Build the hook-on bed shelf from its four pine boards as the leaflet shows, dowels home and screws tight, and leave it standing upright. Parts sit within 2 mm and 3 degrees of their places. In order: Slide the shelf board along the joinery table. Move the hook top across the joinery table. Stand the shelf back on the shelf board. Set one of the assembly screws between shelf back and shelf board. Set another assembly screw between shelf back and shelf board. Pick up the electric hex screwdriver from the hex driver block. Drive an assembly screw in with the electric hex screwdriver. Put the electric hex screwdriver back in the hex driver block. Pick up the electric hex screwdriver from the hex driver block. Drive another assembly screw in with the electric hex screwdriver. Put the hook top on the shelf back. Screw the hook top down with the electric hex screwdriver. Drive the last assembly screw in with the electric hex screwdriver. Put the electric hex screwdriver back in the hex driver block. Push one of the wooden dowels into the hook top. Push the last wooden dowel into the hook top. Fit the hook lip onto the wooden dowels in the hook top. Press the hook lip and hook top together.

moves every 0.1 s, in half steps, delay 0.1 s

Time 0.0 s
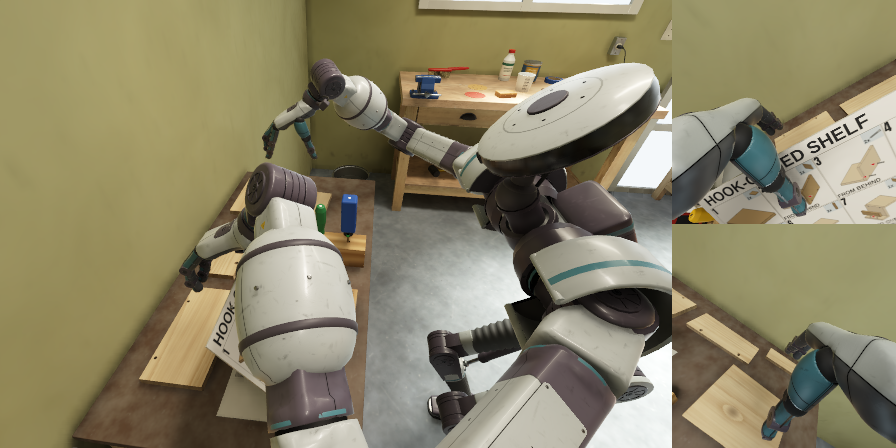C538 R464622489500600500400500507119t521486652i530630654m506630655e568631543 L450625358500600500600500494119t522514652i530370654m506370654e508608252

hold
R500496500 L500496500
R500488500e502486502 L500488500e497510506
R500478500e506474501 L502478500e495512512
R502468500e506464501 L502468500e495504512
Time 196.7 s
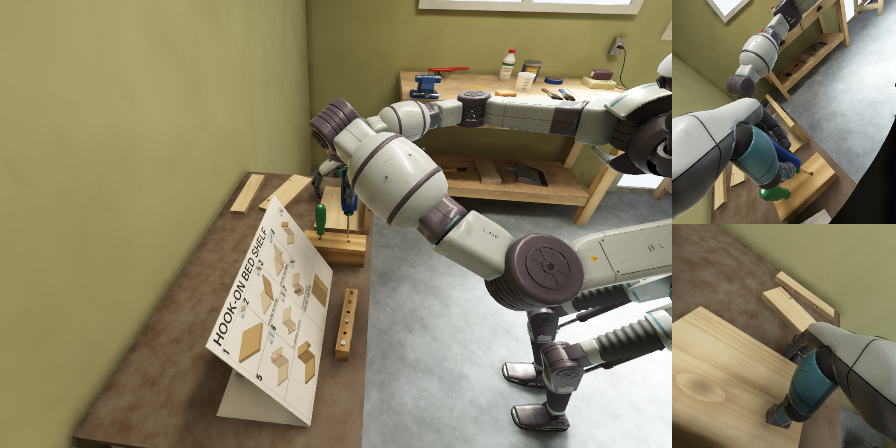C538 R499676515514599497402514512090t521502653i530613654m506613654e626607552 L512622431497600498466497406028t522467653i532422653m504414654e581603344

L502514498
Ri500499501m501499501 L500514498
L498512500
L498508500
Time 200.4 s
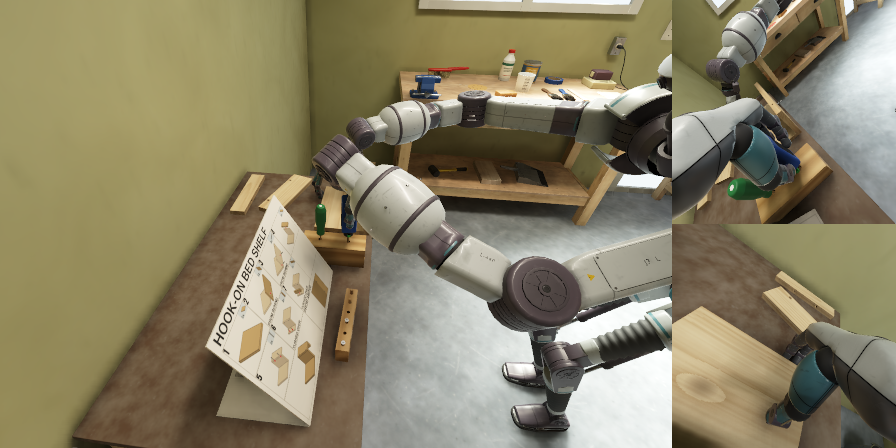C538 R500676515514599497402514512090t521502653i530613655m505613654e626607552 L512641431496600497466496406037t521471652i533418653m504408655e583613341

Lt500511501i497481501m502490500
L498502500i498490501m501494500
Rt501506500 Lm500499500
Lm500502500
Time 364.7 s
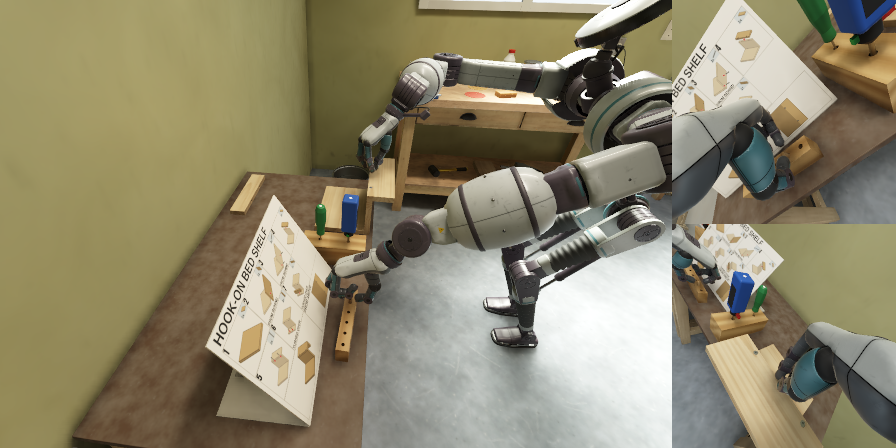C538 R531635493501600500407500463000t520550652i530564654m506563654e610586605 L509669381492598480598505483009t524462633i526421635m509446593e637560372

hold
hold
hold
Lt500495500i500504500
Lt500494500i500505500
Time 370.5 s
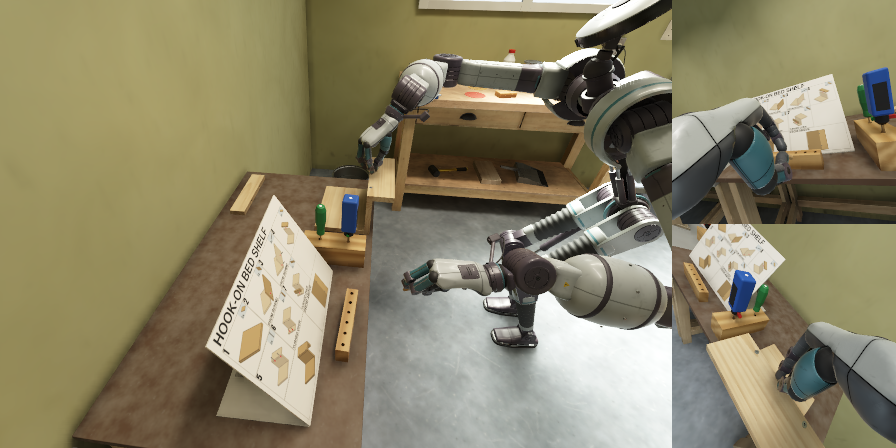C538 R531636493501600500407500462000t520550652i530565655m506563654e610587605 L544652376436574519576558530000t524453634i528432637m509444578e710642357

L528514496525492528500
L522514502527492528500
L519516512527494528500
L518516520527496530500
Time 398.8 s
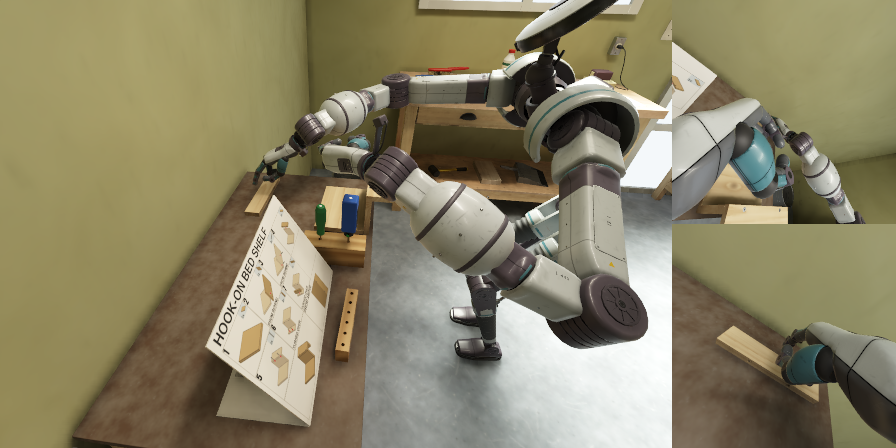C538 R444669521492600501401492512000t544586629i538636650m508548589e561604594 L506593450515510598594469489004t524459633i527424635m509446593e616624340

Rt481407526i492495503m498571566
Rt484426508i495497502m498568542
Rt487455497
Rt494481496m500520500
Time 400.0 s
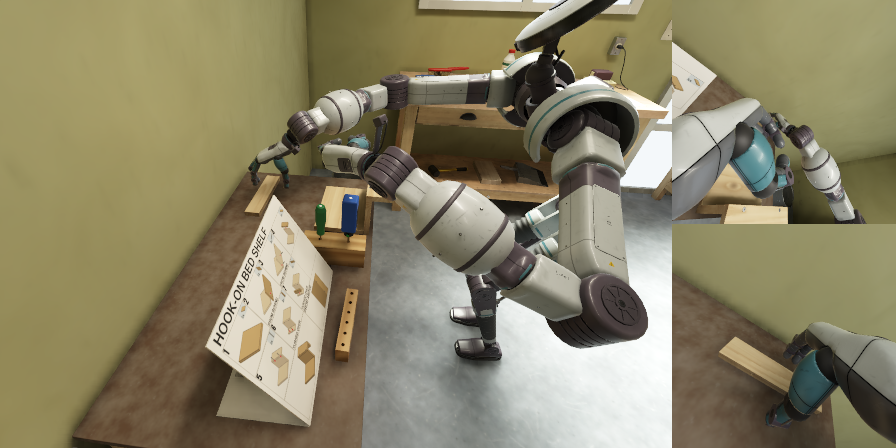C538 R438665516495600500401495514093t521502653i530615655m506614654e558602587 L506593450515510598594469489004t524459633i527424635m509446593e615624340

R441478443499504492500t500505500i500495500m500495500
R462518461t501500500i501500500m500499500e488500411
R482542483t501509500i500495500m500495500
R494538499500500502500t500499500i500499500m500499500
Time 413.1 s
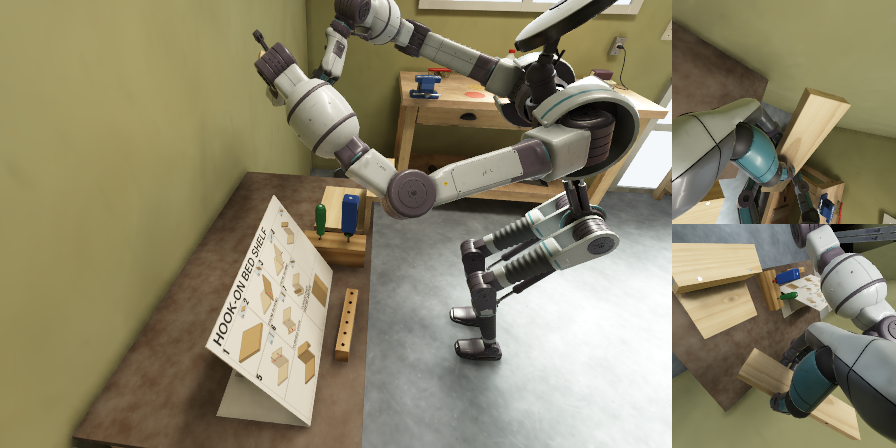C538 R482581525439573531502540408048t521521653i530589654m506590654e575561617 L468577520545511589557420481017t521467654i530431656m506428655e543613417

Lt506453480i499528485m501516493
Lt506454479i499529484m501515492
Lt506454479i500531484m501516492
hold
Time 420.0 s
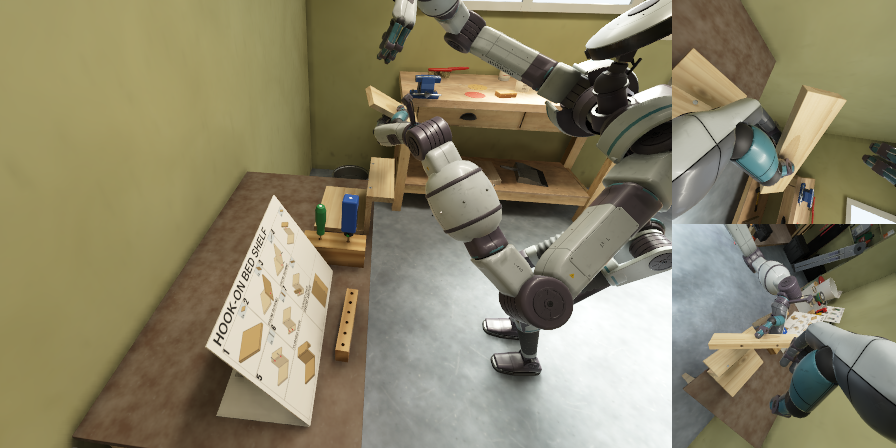C538 R535559518464591520499521402052t521520653i530593655m506591655e619555602 L548595493522485596574438473011t522462653i529432655m505430654e618656364

R491596463489508485500t500504500i500494500m500494500e486546503 L581578481525486510500e615508393
R493602464489508485500t500505500i500494500m500494500e482554500 L577590483525484510500e613494398
R491602467489508485500t500505500i500494500m500494500e484554497 L569596488527482512500e603490417
R489602467489506485500t500505500i500494500m500494500e484556495 L557604491529482511500e594508446
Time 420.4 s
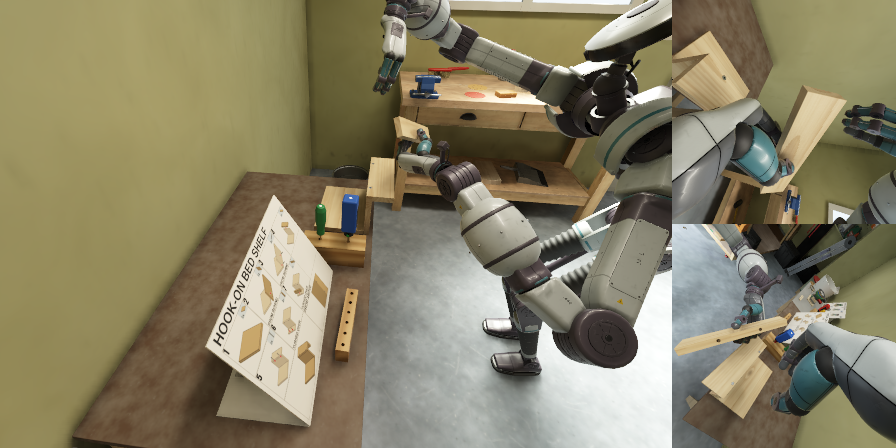C538 R534577511475595516495515401041t521524654i530586655m506585655e617562602 L562609489513471595581448473011t521462653i529432655m505430654e636656348

R489602467488506483500t500505500i500494500m500494500e483558493 L547608492531482511500e591542482
R489602467488508483500t500506500i500494500m500494500e485560491 L534612493531482511500
R489602465489508485500t500506500i500494500m500494500e483560489 L524610496531480513500
R491602465489506485500t500506500i500494500m500494500e487560491 L508610499529478513500
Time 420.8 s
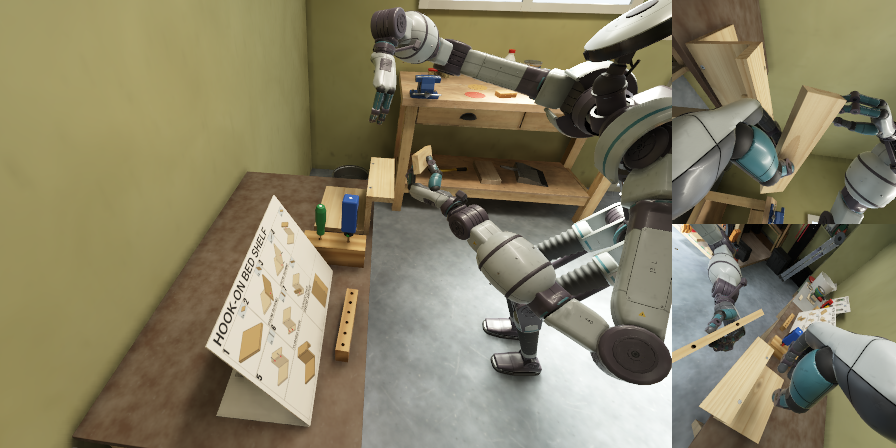C538 R533599504487599509491508401027t522530654i530579655m506577655e613574601 L571631487504452587589462474011t521462653i529432655m505430654e656664343

R491600467489506485500t500506500i500494500m500494500e487560489 L496610502529478513500e543570556
R491596471489506487500t500506500i500493500m500494500e491556491 L480610504531480513500e520562565
R492592475491506489500t500506500i500493500m500494500 L468608507531482511500e503562576
R494580482493504493500t500506499i500493499m500494499 L455590510525484510500e485554578
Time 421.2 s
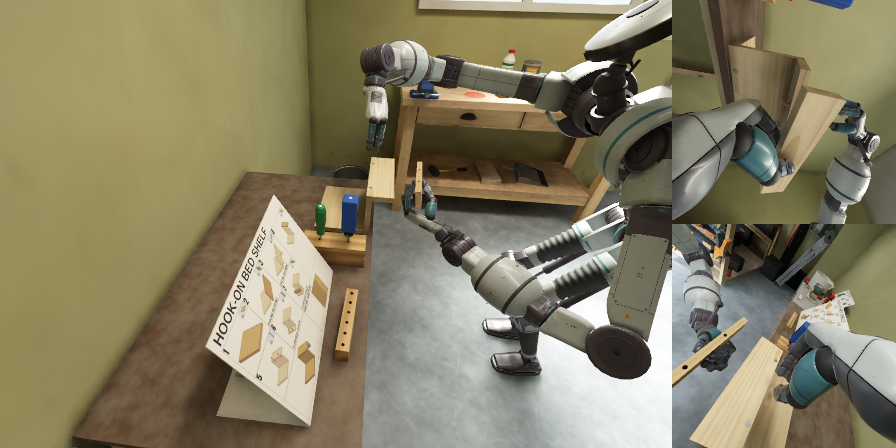C538 R531619496498600502487502401012t522538654i530571655m506570655e610586598 L569652487498434575595476482011t521462653i529432655m505430654e666679354

R497566490t500506499i500494499 L443566513517486507500
R500552496t500506500 L439538513510492503500
R502542498m500499500 L441518511
R502528500t500504500 L447506509502498500500
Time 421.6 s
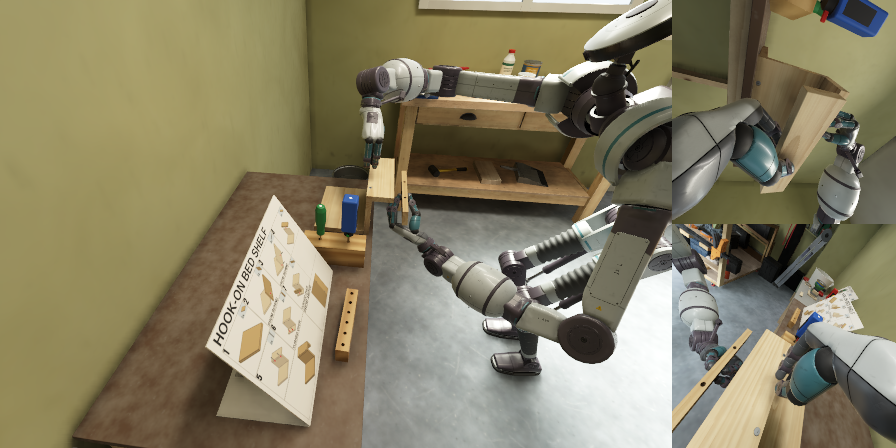C538 R531633494501600500486500401000t522544653i530565654m506565654e610595597 L558664488496425566598483487011t521462653i529432655m505430654e661687368

R500518500t500505500 L454500506
R500508500t499505500 L466498505
Rt500504499i500498500m500499500 L478498504
Rt502517493i499488495m501494497
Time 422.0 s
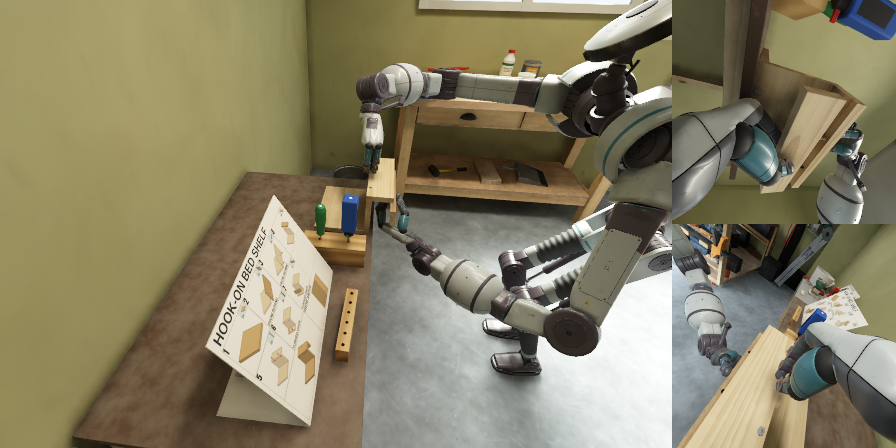C538 R531636494501600500486500401000t521549654i530565655m506565654e610597598 L549664489496425566598483487011t521462653i529432655m505430654e654687372

Rt504532485i498478490m501489494 Lt503455479m502516492
Rt504529487i498480490m501491495 L500500500
Rt503520492i498485494m500496498
Rt501511496i497492497m500499500
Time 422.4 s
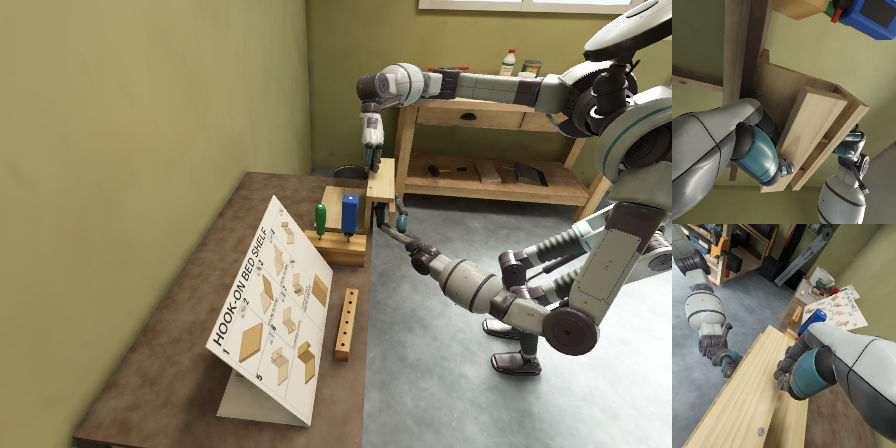C538 R531636494500600500486500401000t521554652i534562654m506560652e610597598 L548665490496425566598483487011t521462653i530432655m507430654e653687373

R500504500t500503498i497497499m499501501 L498498500
R500508498t500497500i500500499m499503501 L498496502498500500500
R500510498 L494494505
R500512498i500501500m500502501 L492492505498502502500
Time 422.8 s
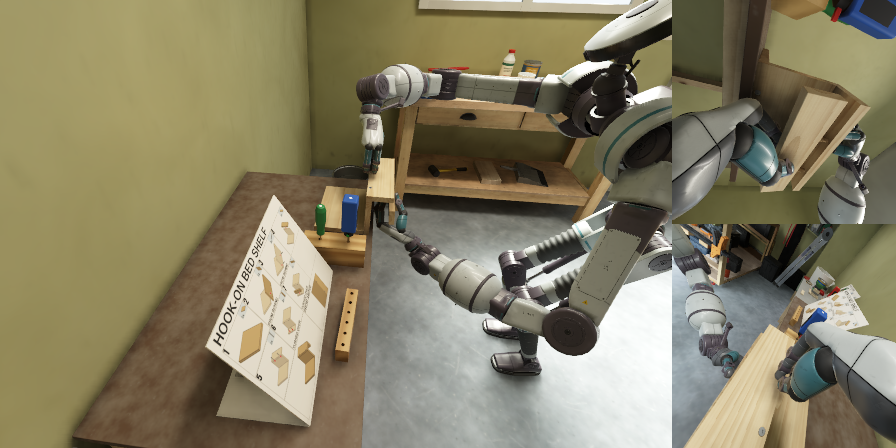C538 R531637494501600500486500401000t520551652i531564654m505562653e610598598 L548664490496425567598483487011t521462653i530432655m507430654e653687373

R500514500i500500501 L492492503
R500514500i500499500 L496494502
R500516502t501507498i499495499m500497499e505502506
R500520502500500500500t501501500i499500500m500499500
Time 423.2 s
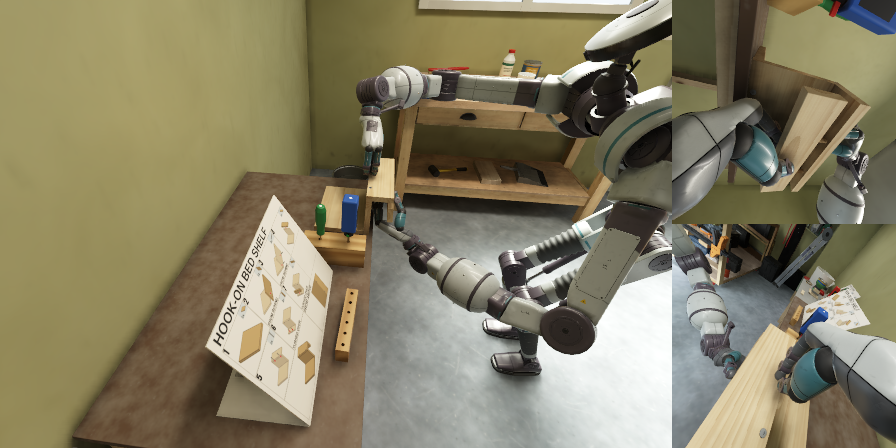C538 R531638494500600500486500401000t520549652i531563654m505564654e610599597 L547663491497426567598484487011t521462653i530432655m507430654e651686373

R498522502t502507498i499497499m500498499
R498524502t504523490i499486493m501493496 L496502500
Rt507538481i499476487m502488493
R498524504t508541478i498473485m502487493
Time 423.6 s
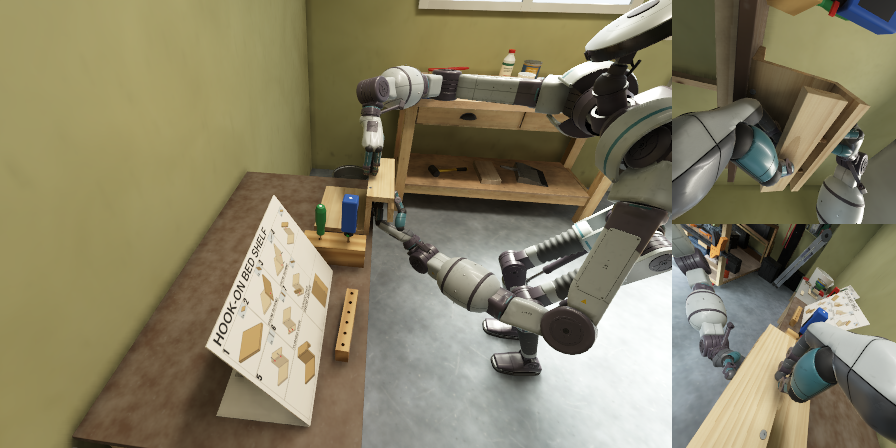C538 R531639493500600499486499401000t519553651i531561653m506561653e610599597 L547663490497426567598484487011t521462653i530432655m507430654e651686373

Rm501488493
hold
Rt508540478
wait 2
Rt508540478 L494502503
hold
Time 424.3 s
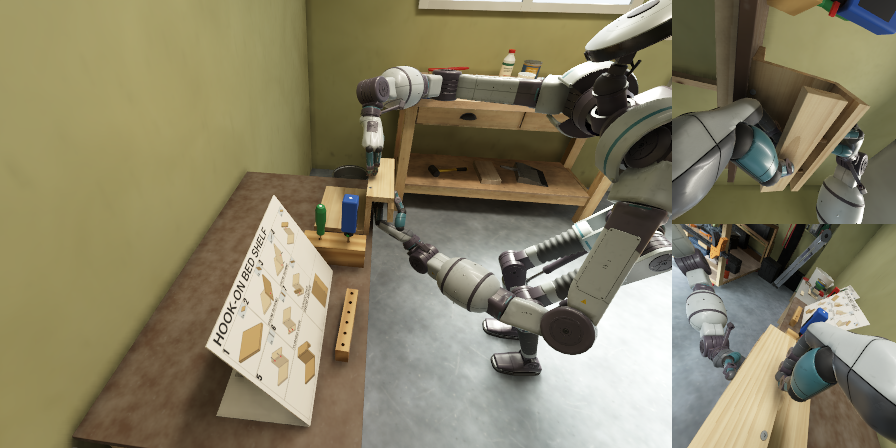C538 R531639493500600499486499401000t520553651i530561653m511562654e610599598 L547663490497426567598484487011t521462653i530432655m507430654e651686373

L496502500
hold
hold
L498502500500502500500
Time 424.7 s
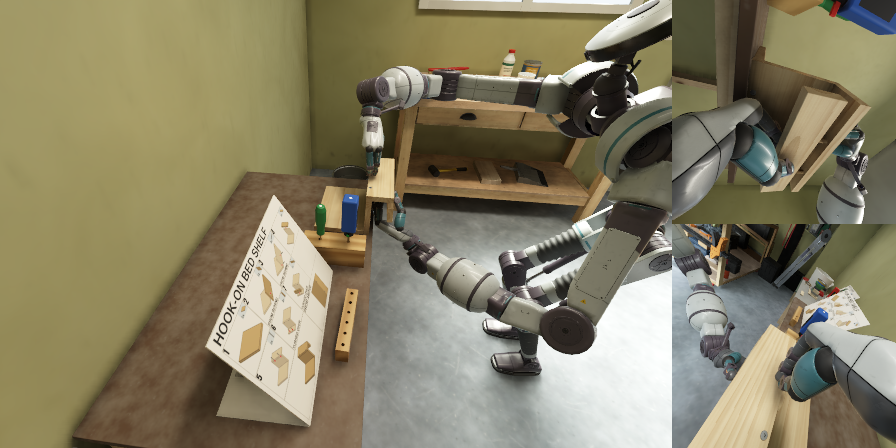C538 R531639493500600499486499401000t520553651i530561653m511563654e610599598 L547663490497426567598484487011t521462653i530432655m507430654e651686373

hold
L496500500500502500500
L496498502500502500500
L496496500
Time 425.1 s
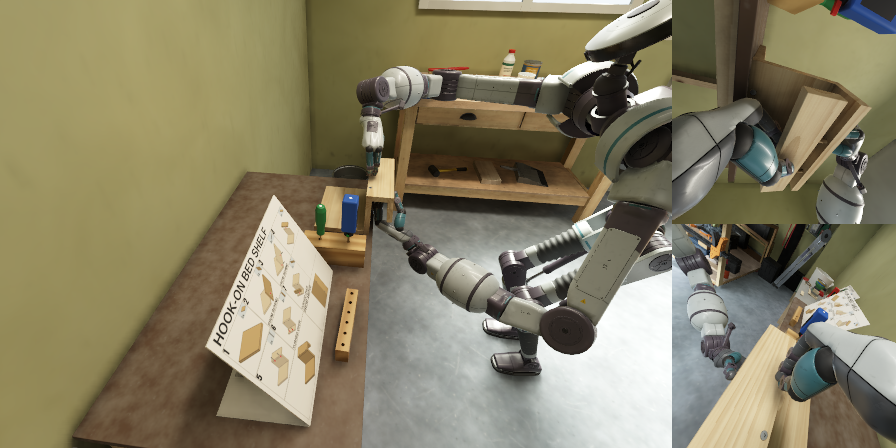C538 R531639493500600499486499401000t520553651i530561653m511563654e610599598 L547663490498426567598484485011t521462653i530432655m507430654e650685372

L498494500
L496494500
L496496502498498498500
L496498502498494496500
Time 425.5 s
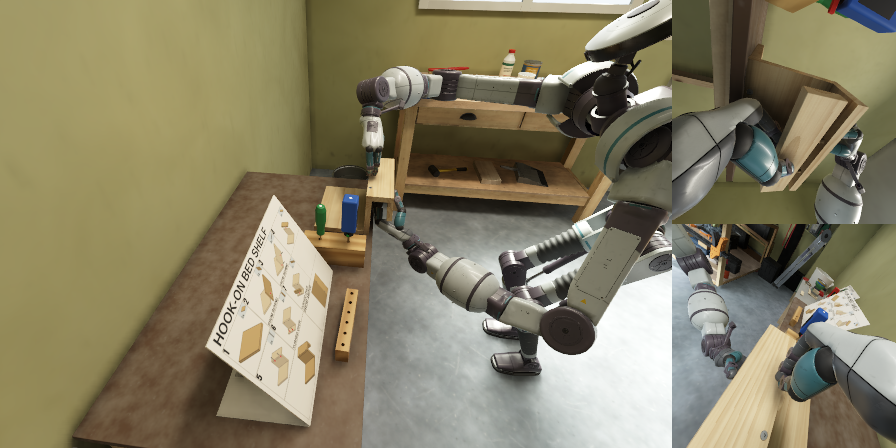C538 R531639493500600499486499401000t520553651i530561653m511563654e610599598 L547661490498426567598484485011t521462653i530432655m507429654e650685372

L498498500498492496500
L498498500500490498500
L496496500500490498500
L496494500t505456480m500517491
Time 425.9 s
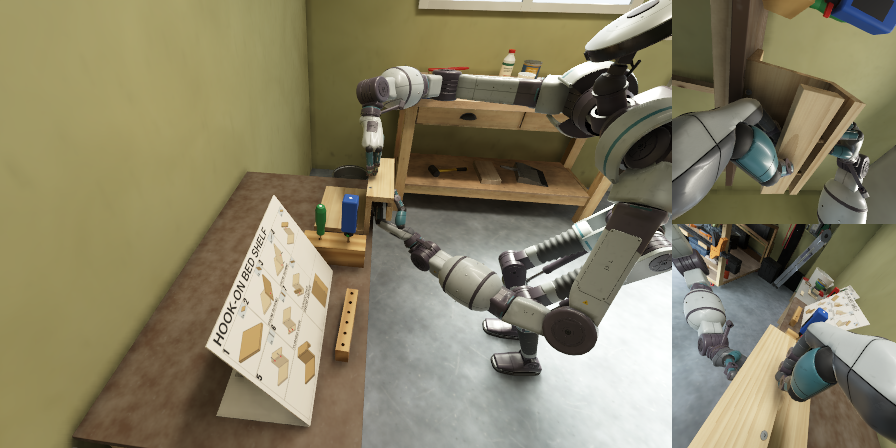C538 R531639493501600499486499401000t520553651i530561653m511563654e610599598 L546661491493427568598482491011t521462653i529431655m507429655e653688374

L496492500
L498490500
L496490502
L496490502
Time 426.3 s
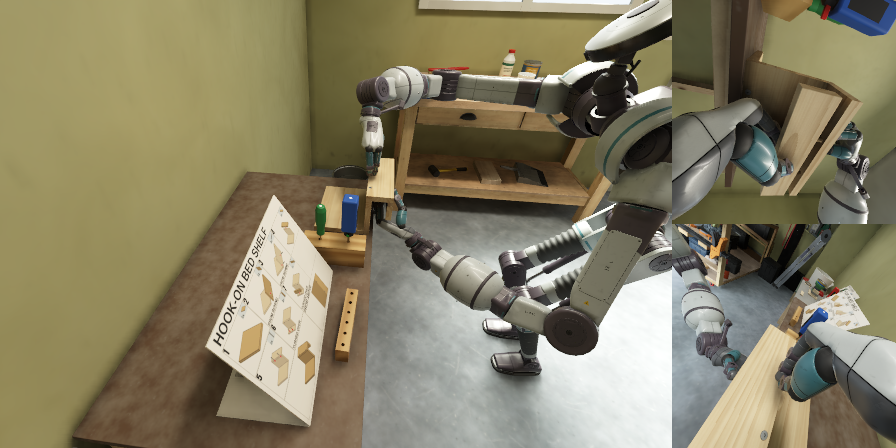C538 R531639493501600499486499401000t520553651i530561653m511563654e610599598 L547661491492427568598482492011t521461653i529431655m506429655e655689374

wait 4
L498496500
L498498502
L496502502
L496504500
hold
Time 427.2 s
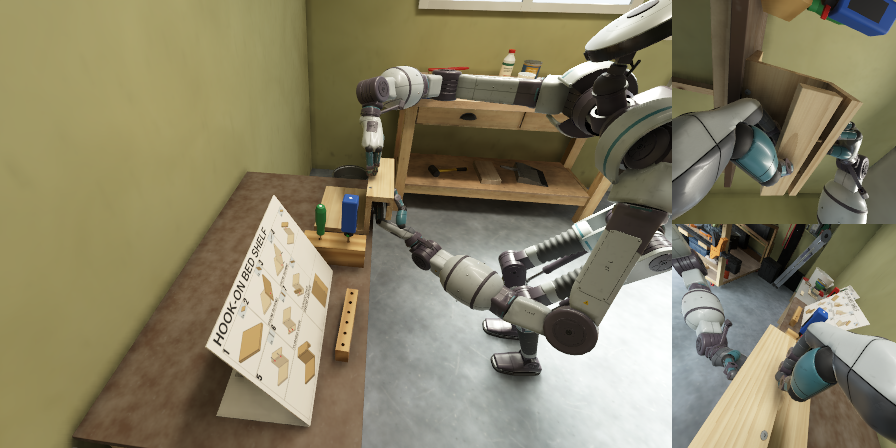C538 R531639493501600499486499401000t520553651i530561653m511563654e610599598 L546661491493427567598482492011t521462653i529431655m506429655e655689375

L496506500
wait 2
R498518504 L498506500t502477493i500517493m500509496
R498516504 Lt499500500i500501500m500501500
R498514504 L500504500t500501500i500499500m500499500
hold
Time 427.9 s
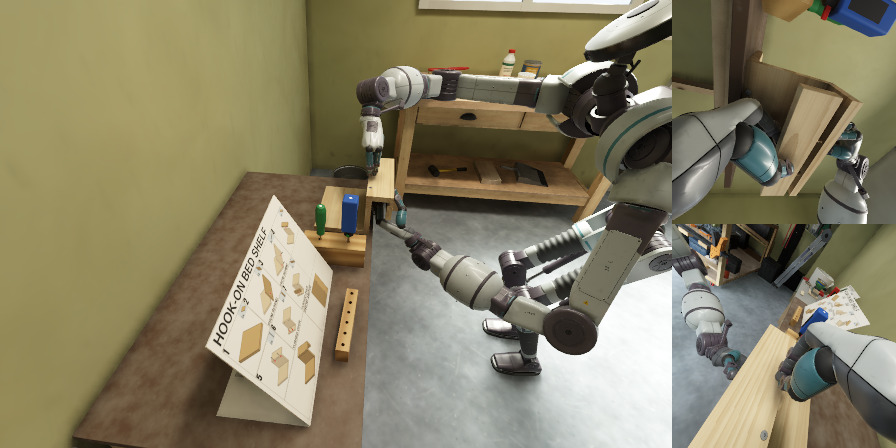C538 R531639493501600499486499401000t520553651i530561653m511563654e610599598 L546661490492427567598482492014t521464653i530430655m505428656e655689375

L504502502t500500499i500500499m500499499
L504502500i500500499
L504502500t500504500i499496499m500496499
L504502500t500506501i499490499m500491499
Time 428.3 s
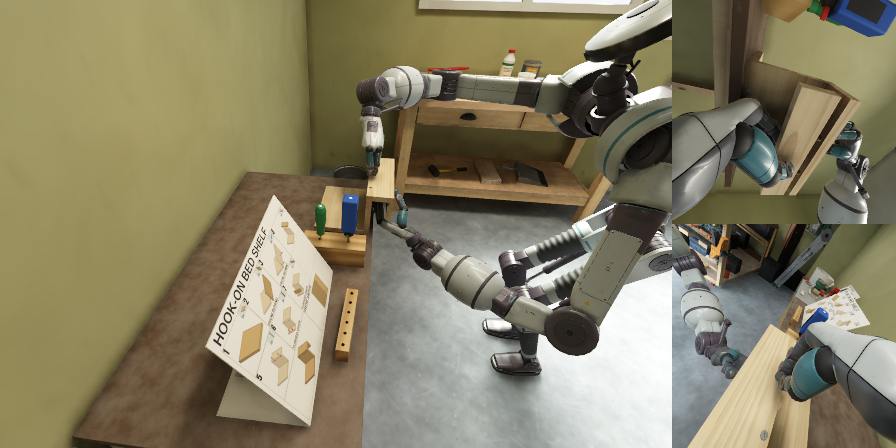C538 R531639493501600499486499401000t520553651i530561654m511563654e610599598 L547661490492427568598482492019t521464652i530426655m505424655e656690375

Rt506534482i499477488m496489493 Lt500504501i500489499m501491499
Rt505528487i499482491m496492495 L500506500t501501500
R498508504t504521491i500487494m496494497 L498506500498500500500t501498500i501499500m500499500
R496498504t504513494i501492496m499497498 L498506500494500501500m500501500
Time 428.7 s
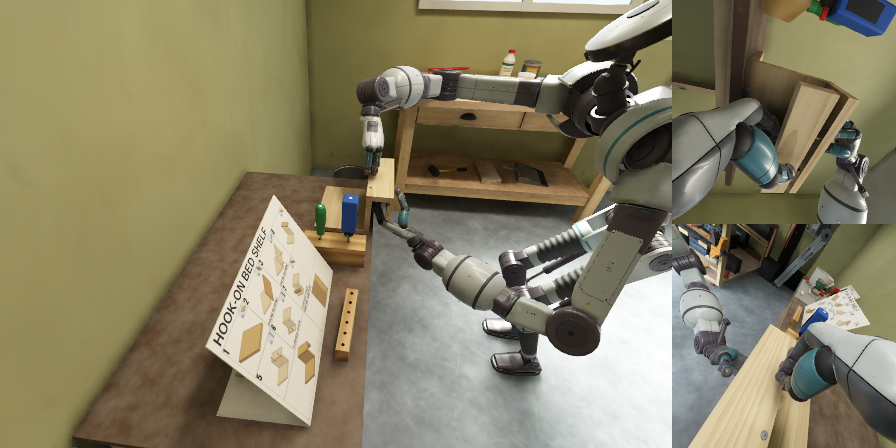C538 R531639494500600499486499401000t518554651i529562654m506562653e610599598 L548661490492427568598482492032t521468653i529415654m506417654e657690374

R498480502t503505497i501496498m499500500 L498508504482502502500
R500460500t501498500i499502501m500502501 L501510506474506502500t500499500
R502450498t500495501i499503502m500503502e496470496 L501508506470508503500i500501500m499500500
R500454500e498470498 L501508506468506503500
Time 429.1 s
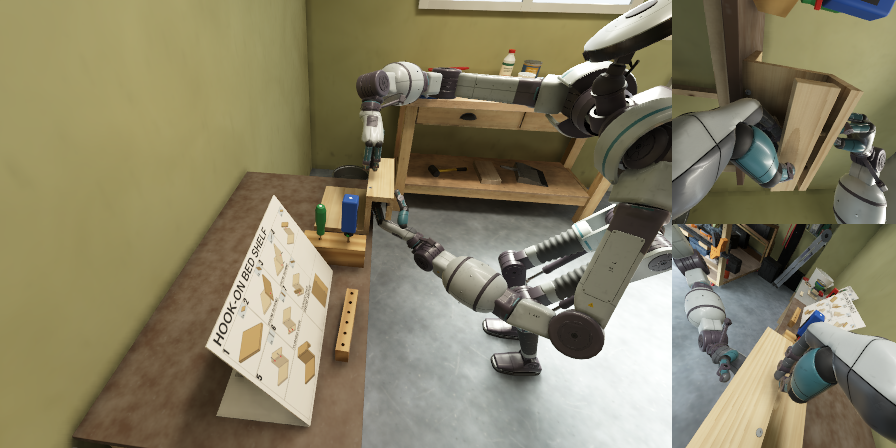C538 R531633494500600500486500401000t519553650i532563654m505564654e610597598 L548663492494437577598482493028t521466653i530418654m506418654e655687370

R500466500i500501500 L501508506466506503500
R500478502t503515495i499489495m500495497 L503510508466506503500
Rt505532485i498478488m501488493 L501508510468506503500
R498498500t507539478i498474485m502485491 L501510510468506503500
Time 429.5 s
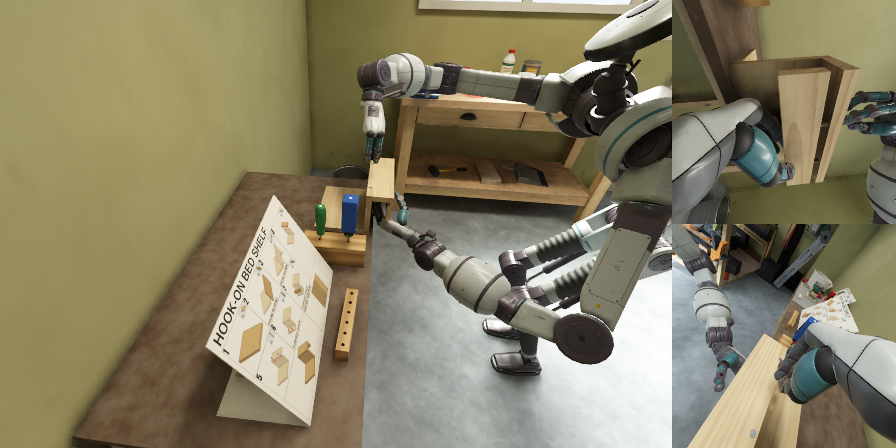C538 R531626494500600500486500401000t519554650i531562654m504563653e610592597 L549666494499459591598482493027t521466653i530418654m505419654e650678361

Rt506531483i499478488m502490494 L503508510466508503500
Rt507523488i502482491m502493496 L503508508466508501500
Rt505515492i504487494m502495498 L503506508468506503500
Rt505509495i506491497m501497499 L511506507470506503500
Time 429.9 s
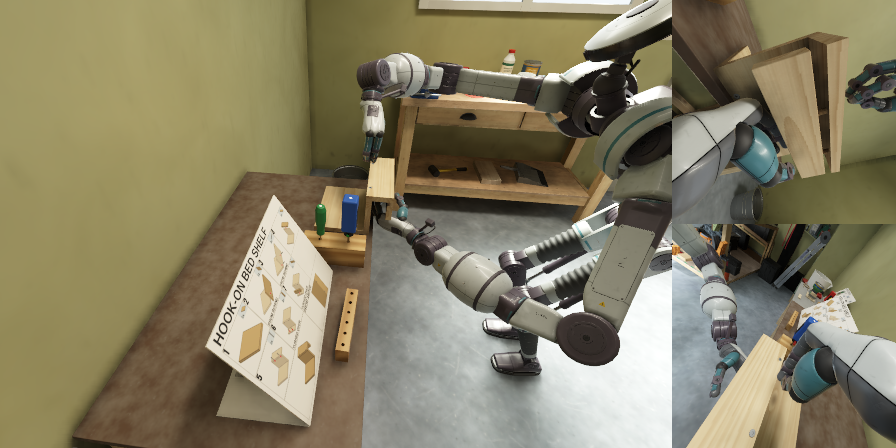C538 R531627494500600500486500401000t516556649i527564653m504563653e609592597 L549669497504481598598482493027t521466653i530418654m505419654e644669354

Rt504502498i505497499m501500500 L534504501480504502500
Rt500493501i499504502m500502501 L554500493
Rt500491503i499506503m500503502 L559502491
L551500491
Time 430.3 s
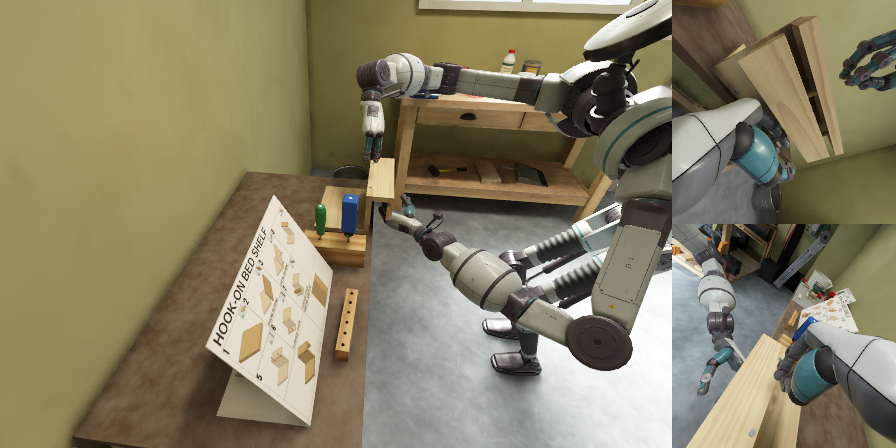C538 R531627494500600500486500401000t518554648i533563654m504564654e609592597 L557670496505490599598481493027t521466653i530418654m505419654e647668351

Rt501503500i499497499m500498499 L536500497
Rt501492502i499501500m500501500 L522500498
R500500500t501495502i499501500m501500500
Ri499502501 L504502500
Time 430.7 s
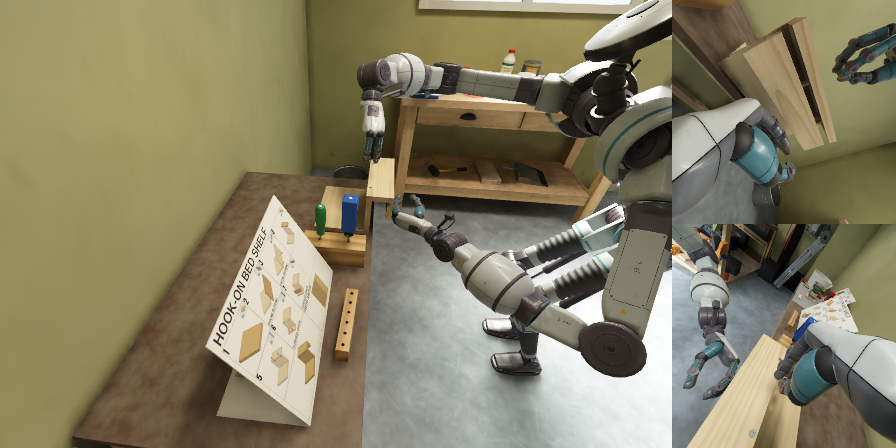C538 R531627494500600500486500401000t520545651i532566655m505566655e609592597 L564670495505490599598482493027t521466653i530418654m505419654e656671350

Ri499500500
Rt501501501m500499500
hold
Rt501502501i499499500
Rt501503500
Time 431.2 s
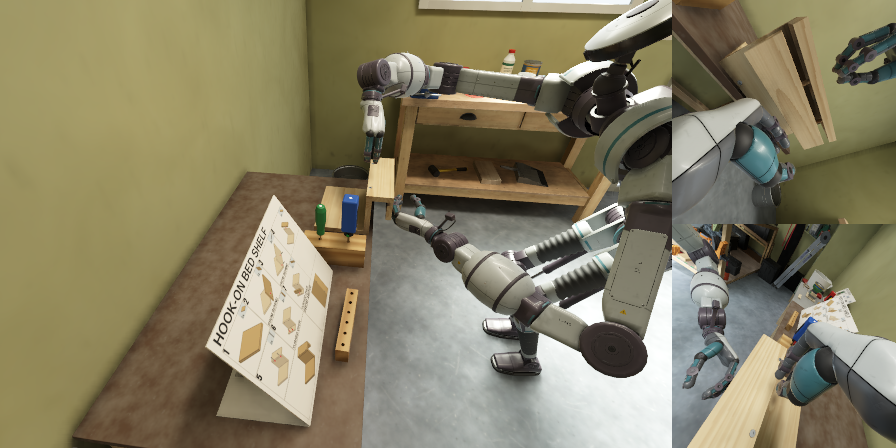C538 R531626494500600500486500401000t520545653i531566655m505565655e609592597 L564670495506490599598482492027t521466653i530418654m505419654e656671349

Rt501504500m500500499 L502498500
Rt501505500i500499499m501499499
Ri500499499
Rt501508497i499493497m501497498
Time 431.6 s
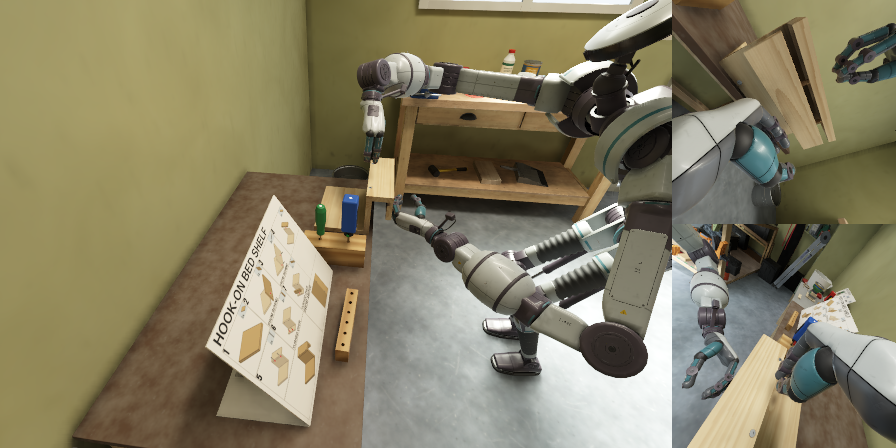C538 R531626494500600500486500401000t521549653i530565655m506565654e609592597 L565670495506490599598482492027t521466653i530418654m505419654e656671349

Rt503524490i499482492m501491496
R500494500t502516493i499489495m500498498 L506500497t500504500i500496500m501495500
R500484500t500486503i500517503m499525505 L516500497t500508500i500492500m501492500
R506468501496504502500t500453504i501548504m499547505 L529496491500498504500t500511500i500489500m500489500
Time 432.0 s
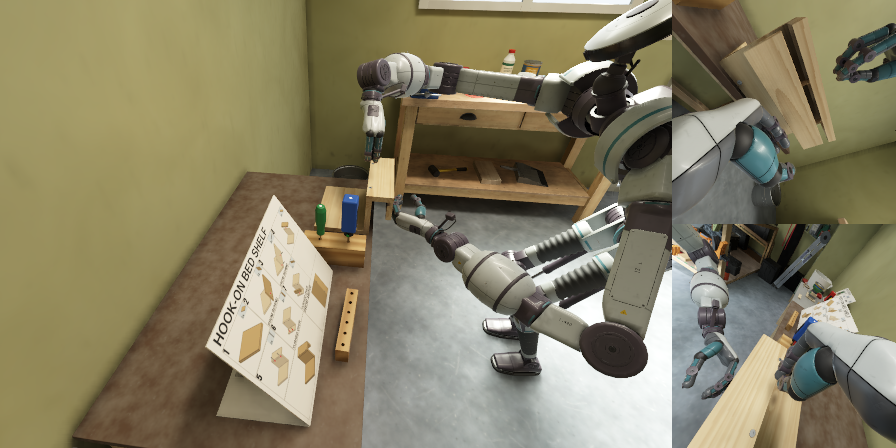C538 R531626494500600500486500401000t521552652i531564654m506563653e609592597 L565670495506490599598482492031t521468653i530417654m506416654e657671349

R517458507490508505500t499440501i502556501m500556501 L543486486499496512500t500511500i500489500m500489500
R529458513485514509500t500453498i500542497 L544474480500494520500t500511500i500489500m500489500
R540472519479520514500i499520496m500520496e557510575 L532462477500490528500t500511500i500489500m500489500
R546484520473522516500t501493499i498507498e568520582 L520458474499488534500t500512500i500489500m500489500
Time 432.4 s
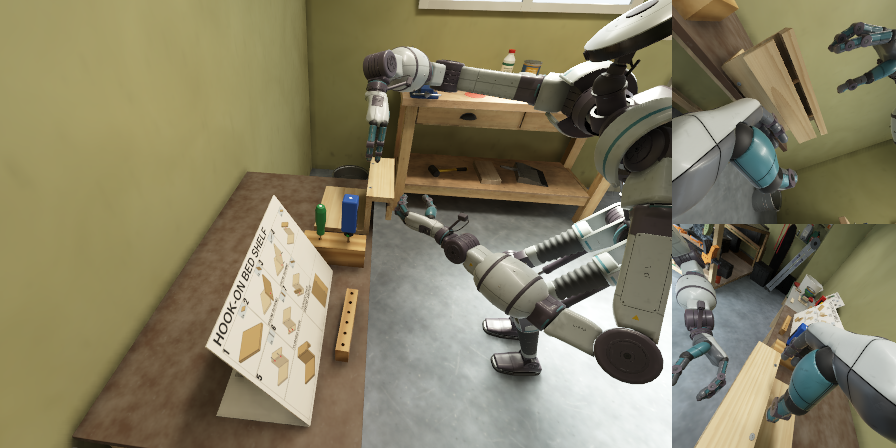C538 R535618495495600492478491403104t520496654i531620656m506620656e617592607 L573666491503491600600492496058t521481653i530403654m506402654e670676349

R548492520471522515500 L516458473499488536500t500512500i500489500m500489500
R546494518471522515500m500501500 L514458473499488536500t500512500i500489500m500489500
R544494516471522515500 L512460473499488536500t500511500i500489500m500489500
R544494516471522515500 L512462473497488534500t500511500i500489500m500489500
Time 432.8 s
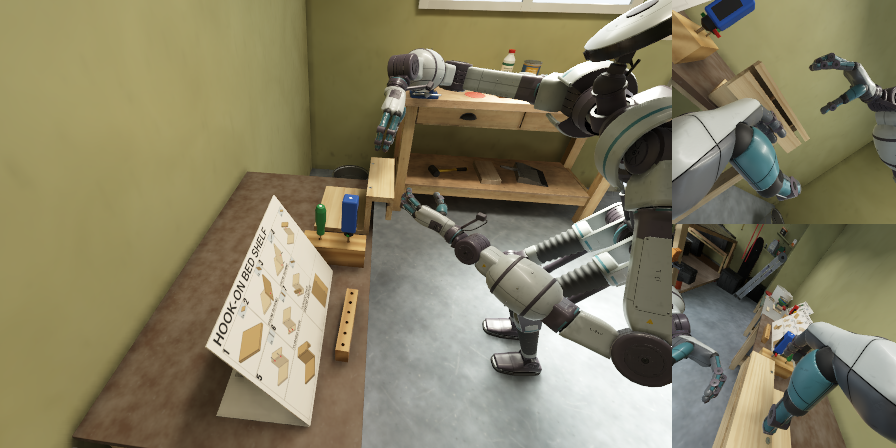C538 R543616498483596477466472410112t521492653i530624655m506624654e628596620 L576658486497493600599515504083t521494653i530390654m506390654e679679350

R542498516471522515500 L512466473497486534500t500511500i500489500m500489500
R538502517471522515500 L510468473497484534500
R536504517471520515500 L508470475497484532500
R534506517471518515500 L506472475495482533500
